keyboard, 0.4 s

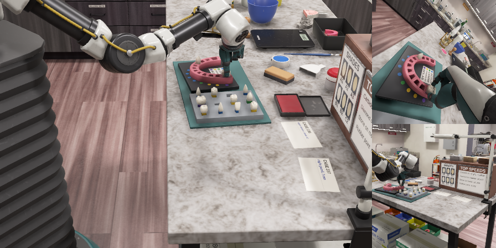R 131 645 1310, 6 99 8, 2 -8 100, 7, tips 15 32 124, 17 64 125, 6 45 63, -10 43 56, -22 42 51. Base. Camera 706, 1 54 84, 100 -1 0

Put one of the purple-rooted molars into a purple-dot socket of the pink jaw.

> d2 r11 w1 q1 z8 thumb -3 -31 10 index -2 31 10 middle 0 -1 1 ring 0 -1 1
